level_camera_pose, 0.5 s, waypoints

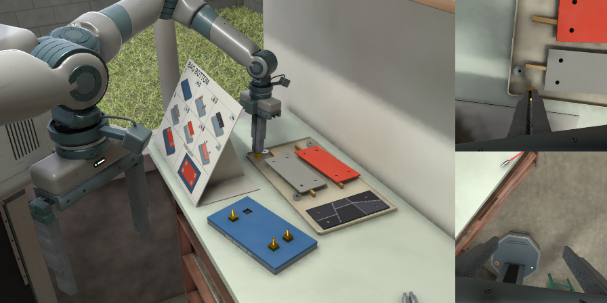R -189 457 532, 0 100 0, -57 0 -83, 128. L 51 757 1327, -7 100 -6, 64 0 -77, 4. Camera 809, -3 50 87, 100 5 0
R453614383500600500443500417128 L513689582493600494564500423004

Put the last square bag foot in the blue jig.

L519677562493600494564500423000
